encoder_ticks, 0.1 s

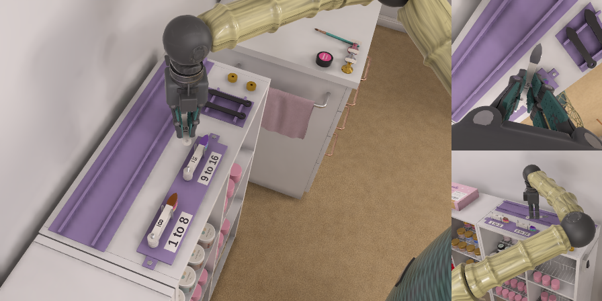R joints 107 27 81 99 105 87 -68, 724 18 80, 1 -1 -100, -66 -75 0, 13. Torso joints 558. Camera 289 515 862, 33 -51 -79, -77 -63 9
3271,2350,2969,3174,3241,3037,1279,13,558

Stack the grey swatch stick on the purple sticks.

3289,2343,2955,3213,3260,3014,1516,0,558
